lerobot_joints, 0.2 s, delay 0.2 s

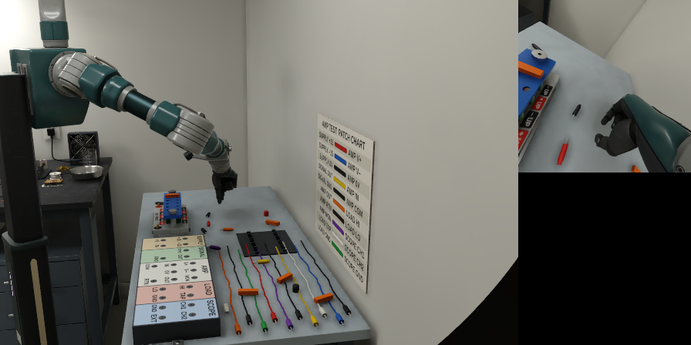R joints 50 53 -80 98 59 -35 8, 517 -141 84, -1 0 -100, 74 67 -1, 9, tips 15 30 124, 15 64 125, 7 43 73, -10 40 65, -22 39 59. Torso joints 889. Base. Camera -447 -1554 627, 61 75 -26, 78 -63 -1
{"j1.pos": 50.4, "j2.pos": 53.3, "j3.pos": -80.4, "j4.pos": 97.6, "j5.pos": 58.9, "j6.pos": -34.8, "j7.pos": 7.7, "grip.pos": 9, "thumb_x.pos": 15.0, "thumb_y.pos": 29.9, "thumb_z.pos": 124.4, "index_x.pos": 15.1, "index_y.pos": 64.4, "index_z.pos": 125.3, "middle_x.pos": 6.5, "middle_y.pos": 42.9, "middle_z.pos": 73.3, "ring_x.pos": -9.6, "ring_y.pos": 40.3, "ring_z.pos": 65.5, "little_x.pos": -21.7, "little_y.pos": 38.7, "little_z.pos": 59.1, "t1.pos": 889.2, "forward.pos": 0.0, "left.pos": 0.0, "turn_left.pos": 0.0}

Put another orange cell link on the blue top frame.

{"j1.pos": 52.5, "j2.pos": 52.5, "j3.pos": -81.0, "j4.pos": 81.6, "j5.pos": 71.0, "j6.pos": -29.2, "j7.pos": -1.6, "grip.pos": 10, "thumb_x.pos": 15.3, "thumb_y.pos": 30.2, "thumb_z.pos": 124.4, "index_x.pos": 14.9, "index_y.pos": 64.0, "index_z.pos": 125.3, "middle_x.pos": 6.6, "middle_y.pos": 44.0, "middle_z.pos": 74.7, "ring_x.pos": -9.7, "ring_y.pos": 40.0, "ring_z.pos": 65.4, "little_x.pos": -21.2, "little_y.pos": 38.9, "little_z.pos": 58.4, "t1.pos": 888.8, "forward.pos": 0.0, "left.pos": 0.0, "turn_left.pos": 0.0}
